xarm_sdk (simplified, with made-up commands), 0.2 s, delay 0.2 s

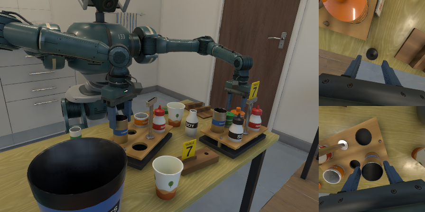R 450 -78 838, 1 0 -100, 43 -90 0, 58. L 436 487 782, 1 1 -100, -97 -25 -1, 52. Base. Camera 1054 -315 1155, -78 49 -37, 52 86 5
right.set_servo_cartesian([449.7, -78.3, 837.8, 179.8, -0.5, 25.4])
right.set_gripper_position(450)
left.set_servo_cartesian([436.1, 486.7, 781.8, -179.6, 0.3, -75.8])
left.set_gripper_position(404)
base.move(0.0, 0.0, 0.0)

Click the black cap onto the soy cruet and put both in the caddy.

right.set_servo_cartesian([449.8, -78.4, 840.5, 179.9, -0.3, 25.3])
right.set_gripper_position(461)
left.set_servo_cartesian([436.2, 486.7, 780.7, -179.6, 0.1, -76.0])
base.move(-0.2, 0.0, 0.0)
